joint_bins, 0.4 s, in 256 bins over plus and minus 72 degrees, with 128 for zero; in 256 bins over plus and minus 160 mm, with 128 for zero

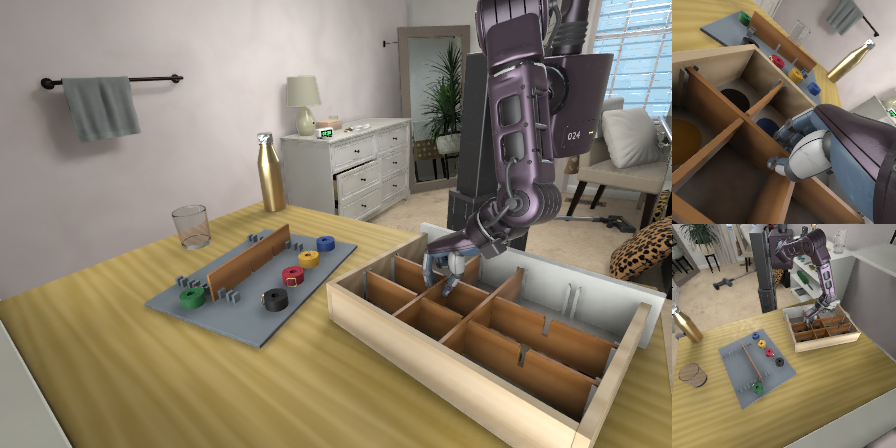R joints -46 132 -22 99 114 -59 166, 248 -516 56, -4 -7 -100, -93 -36 6, 5, tips 15 29 104, 24 46 105, 6 45 104, -9 36 47, -18 35 43. Torso joints 704. Base. Camera 631 -861 391, -85 36 -39, 41 91 -7

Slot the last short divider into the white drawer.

129 128 128 128 128 128 128 53 127 126 128 125 132 129 128 133 129 128 127 131 128 126 131 128 128 128 128
